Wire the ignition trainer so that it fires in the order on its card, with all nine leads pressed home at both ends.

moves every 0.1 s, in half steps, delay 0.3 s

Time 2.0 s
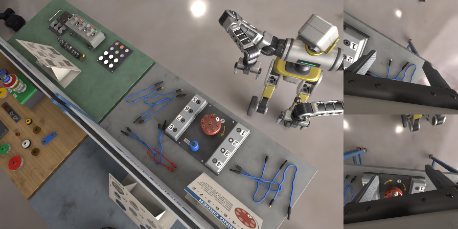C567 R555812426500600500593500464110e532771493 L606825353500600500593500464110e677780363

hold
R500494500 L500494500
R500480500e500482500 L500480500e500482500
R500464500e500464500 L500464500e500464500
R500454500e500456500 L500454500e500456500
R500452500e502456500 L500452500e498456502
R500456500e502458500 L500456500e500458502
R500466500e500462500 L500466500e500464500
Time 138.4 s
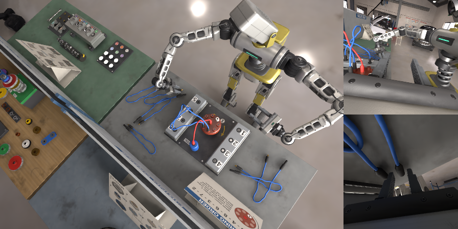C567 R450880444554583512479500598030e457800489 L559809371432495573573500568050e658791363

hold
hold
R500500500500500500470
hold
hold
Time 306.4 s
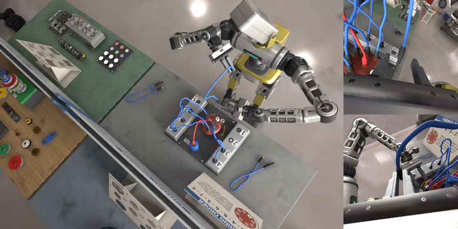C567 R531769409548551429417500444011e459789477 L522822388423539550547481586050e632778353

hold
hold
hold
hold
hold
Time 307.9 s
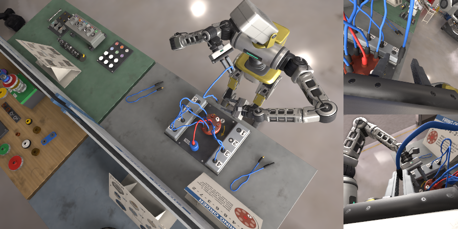C567 R531770409548551429417500444011e459789477 L521822388423540550546480586050e632777353

hold
hold
hold
hold
hold
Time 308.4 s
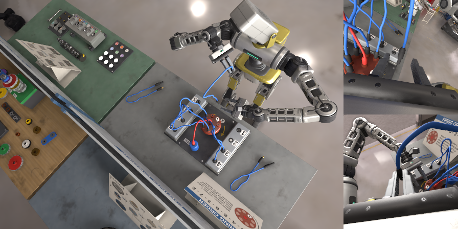C567 R531770409548551429417500444011e459789477 L521822388423540550546481586050e632777353

hold
hold
hold
hold
hold
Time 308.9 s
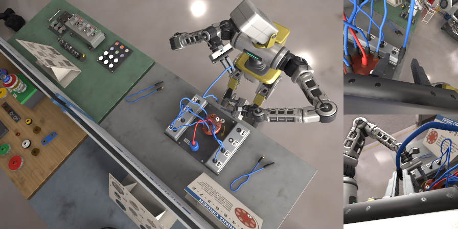C567 R531770409548551429417500444011e459789477 L521822388423540550546481586050e632777353

hold
L487506508498500498500
L472512518495500497500
L467516523497500496500
L467516523497500496500
L472514518
L478512515
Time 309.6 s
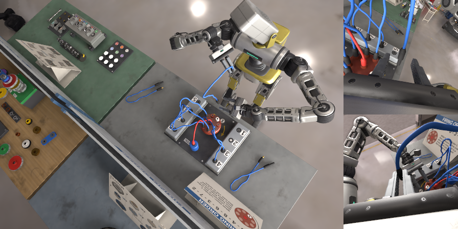C567 R531770409548551429417500444011e459789477 L519824390424542550546481587050e627776352

L487508508
L496502503500500500460
L500500500500500500460
L500500500500500500460
L500500500500500500483
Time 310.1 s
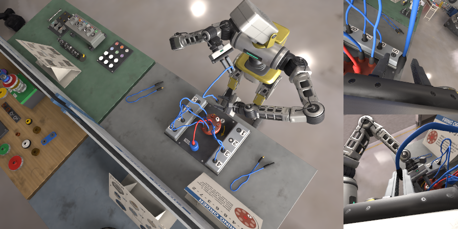C567 R531770409548551429417500444011e459789477 L512827395424543549546482587050e618776351

R498502498 L502500498500498500500
R491518493502506502500 L504500489498492502500
R482536489505514503500 L509502480497484505500
R471558480507520503500 L515506467493476507500
R464574473509526505500 L520508459491468509500
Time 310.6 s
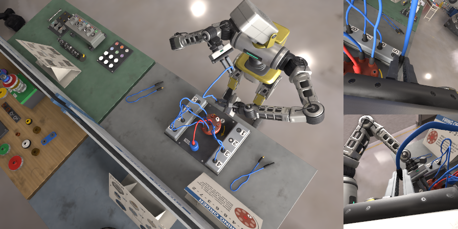C567 R531770409548551429417500444011e459790477 L512827395424543549545482587011e618776351

R457584472507528505500e494522525 L523508452489464510500
R455588472505524503500 L524508448487462508500
R455588472502520502500 L523508452489464506500
R455588472500514500500 L520506459491468505500e522508501
R458588474498510498500 L517504467493476505500e518516499
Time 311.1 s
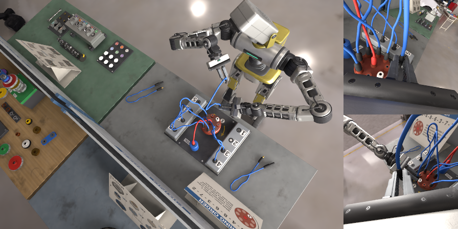C567 R523787403532557424408500461011e457795482 L516829385412540525523490597011e627776352

R458588478496510499500 L513504478494484503500e512512500
R457590482494512499500 L506504489496492501500e502508502
R457588486492512499500 Le500502500
R460582492492512499500
R465574495494512499500
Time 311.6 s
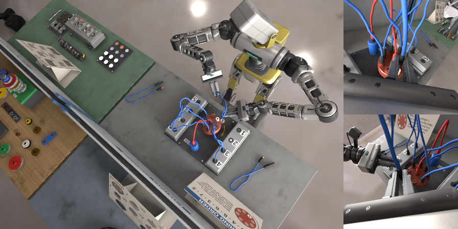C567 R511812396522557420403500474011e458809492 L522830375407536498497499600011e633778353

R473558496496510499500
R483540496498506498500
R492520499
R498504500500502500500
hold
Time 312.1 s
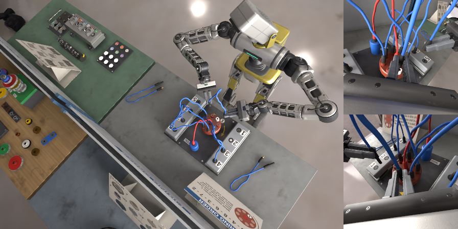C567 R501833393513551415401500484011e461819503 L522830375407537497496500600011e633778353

hold
hold
R500500500
hold
hold
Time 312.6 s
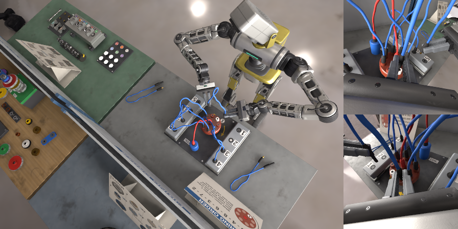C567 R500836393512551415401500486011e461820504 L522830374407537497496500600011e633778353

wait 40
R503506493 L503510481500496502500
R510514484500498502500 L510522460500490502500e524538496
R514522474502498502500 L517536439501486504500
R520524469 L523546422499484504500
R520526469502500500500 L526552415500486502500
R518524471502498500500 L528550415500488502500
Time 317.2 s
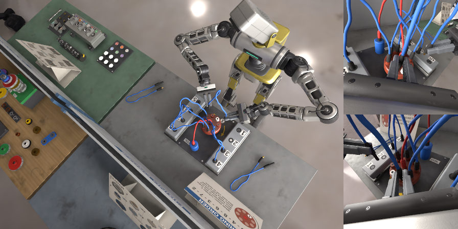C567 R501837391513551415401499485011e462821502 L523833369407536492491500600011e636782353

R511524480 L524544430500490500500
R507524491 L519538449500490500500
R502522498 L508534472
R500518500 L502530490
R500510500 L500518498
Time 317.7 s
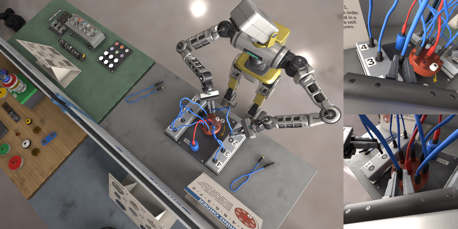C567 R505845383514553416401500484012e464826493 L530847347408534481480500598011e644795355

hold
hold
hold
hold
R500504502 L502504502501500496500
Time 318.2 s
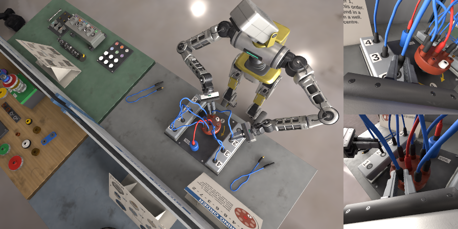C567 R506848383514553416401500484015e465828493 L530852345408534479478500598015e645800355

R500510502 L503510504501500494500
R500512502 L502516502
R500512500 L500518500
R500512500502500500500 L500520500
R500514500 L502522500
R500516502 L502522500
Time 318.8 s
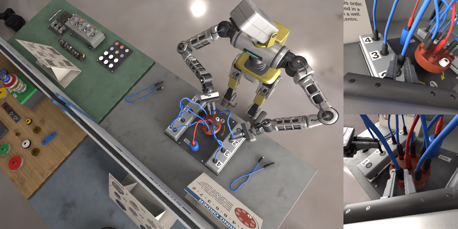C567 R506850384514553416401500484016e466829494 L531854345409537480478500598016e644799355

R500520502 L502524502
R500522500 L500528500
R500526500 L500528500
R500530500 L500534500
R500534500 L500540500503500495500
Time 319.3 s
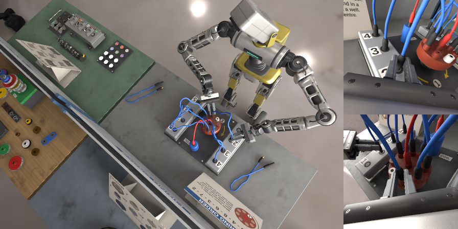C567 R506852383514552416401499484016e466830494 L531859345409535479478501598016e643804355

R500532500 L500536500
R500534500 L502534500
R500536500 L500536500
R500534500
R500528500 L502528500
